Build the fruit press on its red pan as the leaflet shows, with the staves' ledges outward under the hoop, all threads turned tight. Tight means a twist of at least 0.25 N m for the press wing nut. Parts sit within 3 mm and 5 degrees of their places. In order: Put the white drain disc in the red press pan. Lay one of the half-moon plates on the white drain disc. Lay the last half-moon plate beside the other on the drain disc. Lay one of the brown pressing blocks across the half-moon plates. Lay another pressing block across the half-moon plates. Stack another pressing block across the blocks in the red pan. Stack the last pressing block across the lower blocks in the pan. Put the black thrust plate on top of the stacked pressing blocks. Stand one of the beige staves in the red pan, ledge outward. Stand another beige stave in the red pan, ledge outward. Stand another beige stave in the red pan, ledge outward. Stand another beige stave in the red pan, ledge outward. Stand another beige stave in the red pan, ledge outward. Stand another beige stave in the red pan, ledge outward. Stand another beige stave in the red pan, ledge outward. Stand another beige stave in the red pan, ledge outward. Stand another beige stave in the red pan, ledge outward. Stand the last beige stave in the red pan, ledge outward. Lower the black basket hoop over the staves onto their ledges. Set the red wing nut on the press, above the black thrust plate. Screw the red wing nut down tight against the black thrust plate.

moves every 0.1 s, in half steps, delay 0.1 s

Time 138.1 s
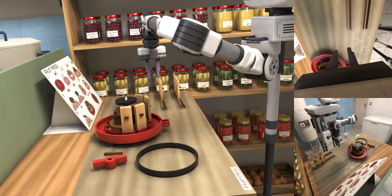C515 R503567562500600499599500516028e527518478

R521518605502512501500e448534590
R521520605501510498500
R519522604500510500500
R520524600502510501500
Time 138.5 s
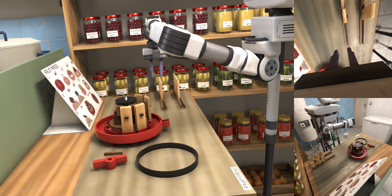C515 R508571584501600499600499508028e518523498

R518528592502510501500
R512528571
R508526548
R505516522
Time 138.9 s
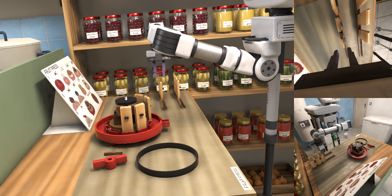C515 R511577602500600499600500502028e515525512

hold
R500500500
hold
hold
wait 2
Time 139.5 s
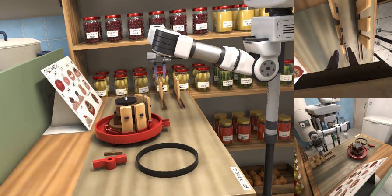C515 R512578603500600500600500502028e515525513

hold
R500514500
R499528497
R499532497
R498528499
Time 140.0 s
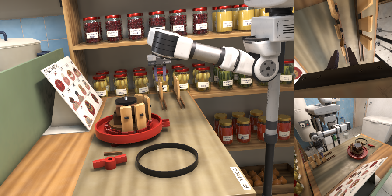C515 R512583603500600500600500502028e515527512

R500516500
R502506501
hold
R500500500500500500472
hold
